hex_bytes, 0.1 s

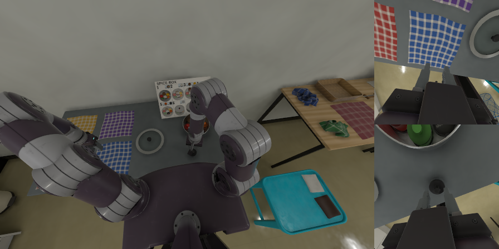R 43 765 306, -1 100 1, 99 1 -12, 36. L -505 664 254, 0 100 -1, 99 0 17, 33. Base. Head -10 58. Camera 1674, 0 85 53, 100 0 0

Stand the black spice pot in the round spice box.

7E57F38A98068017E89E5800800800800800800A6D800800800800800
